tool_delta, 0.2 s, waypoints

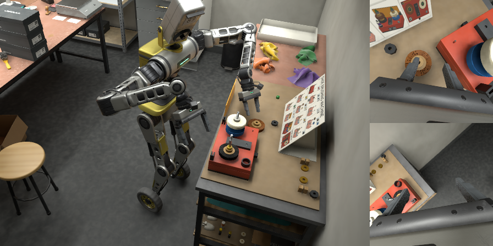R 76 879 896, 38 82 -43, -75 0 -66, 110. L 403 1102 1316, 27 82 -51, -88 0 -47, 56. Base. Camera 1232, 2 67 74, 100 -3 0

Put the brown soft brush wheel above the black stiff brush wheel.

R500500500 L481473522499500501500 B500500500
